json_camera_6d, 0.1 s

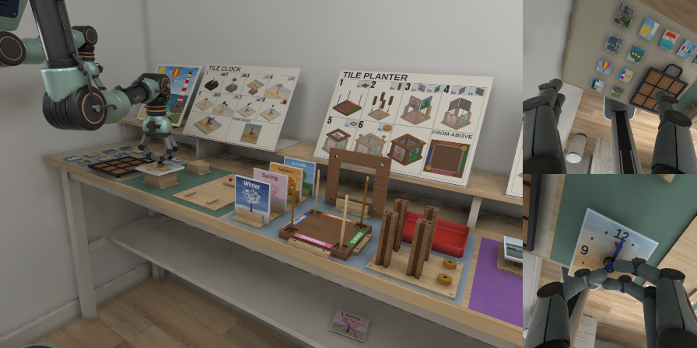R -324 -41 1098, -4 95 31, 99 8 -11, 0, tips 0 -12 130, 12 12 131, -12 -3 126. L -661 -286 1343, -4 95 30, 96 12 -24, 126, tips 0 75 145, 12 -74 147, -12 -74 147. Base. Camera 1207, 4 -95 -31
{"right": {"position": [-0.324, -0.041, 1.098], "rotation": [0.130, -0.308, 0.943, 0.991, 0.078, -0.111], "gripper": 0.000, "thumb": [0.000, -0.012, 0.130], "index": [0.012, 0.012, 0.131], "middle": [-0.012, -0.003, 0.126]}, "left": {"position": [-0.661, -0.286, 1.343], "rotation": [0.264, -0.284, 0.922, 0.964, 0.115, -0.241], "gripper": 0.126, "thumb": [0.000, 0.075, 0.145], "index": [0.012, -0.074, 0.147], "middle": [-0.012, -0.074, 0.147]}, "base": [0.000, 0.000, 0.000]}

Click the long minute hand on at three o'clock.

{"right": {"position": [-0.324, -0.036, 1.100], "rotation": [0.130, -0.305, 0.943, 0.991, 0.078, -0.111], "gripper": 0.000, "thumb": [0.000, 0.005, 0.118], "index": [0.012, -0.006, 0.120], "middle": [-0.012, -0.009, 0.122]}, "left": {"position": [-0.661, -0.286, 1.343], "rotation": [0.264, -0.284, 0.922, 0.964, 0.116, -0.240], "gripper": 0.126, "thumb": [0.000, 0.075, 0.145], "index": [0.012, -0.074, 0.147], "middle": [-0.012, -0.074, 0.147]}, "base": [0.000, 0.000, 0.000]}
